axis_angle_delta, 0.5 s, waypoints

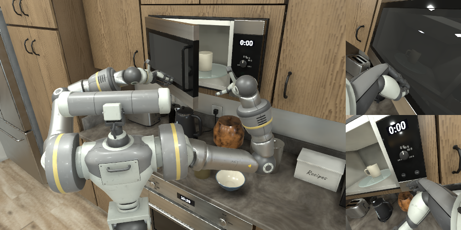R 276 -440 549, 71 46 -54, 54 -84 0, 81, tips 13 -22 96, 17 101 99, 3 102 98, -11 102 95, -24 99 77. L 440 -230 561, -7 -92 -39, -100 7 0, 0, tips 12 -36 103, 18 -43 106, 3 -41 105, -11 -43 102, -23 -44 92. Camera -664 -98 930, 89 -11 -45, -14 -99 -4

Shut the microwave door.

right position: 0.0 0.0 0.0; thumb: -0.1 0.0 0.0; index: 0.0 0.3 -0.2; middle: 0.0 -0.1 0.0; ring: 0.0 0.0 0.0; little: 0.0 0.0 0.0
left position: 5.3 -10.8 -0.1; rotation: -0.33 -0.01 0.95 12.1; thumb: 0.1 -0.1 0.0; index: 0.0 0.2 0.0; middle: 0.1 0.1 0.0; ring: 0.0 0.0 0.0; little: 0.0 0.0 0.0
